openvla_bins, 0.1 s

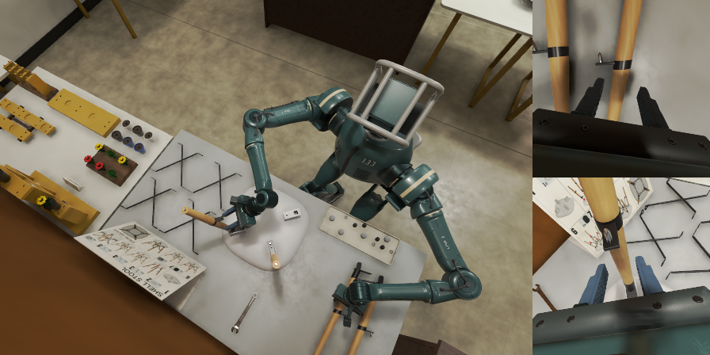R -149 166 1097, -73 44 52, -25 -88 40, 42. L 293 482 1104, -4 54 84, -81 -51 29, 50. Base. Camera 2003, -6 -40 -91

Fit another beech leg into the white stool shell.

128 128 128 128 128 128 98 128 128 128 129 128 127 117 128 128 128
